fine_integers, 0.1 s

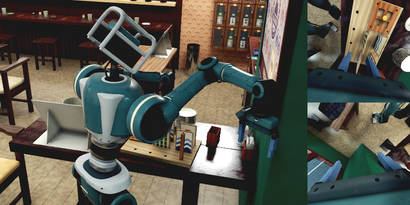R 257 -524 1202, 0 0 -100, 0 100 0, 110. L 437 140 998, 0 0 -100, 84 54 0, 44. Base. Camera -639 -1062 1800, 58 70 -41, 78 -63 3
25686,-52412,120195,-8,31386,-25,11000,43745,14037,99801,-15143,-27515,-19,4406,0,0,0

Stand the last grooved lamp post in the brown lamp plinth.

25680,-52418,120193,-7,31385,-13,11000,44391,8888,99801,-15299,-27514,53,4406,-32,5,4
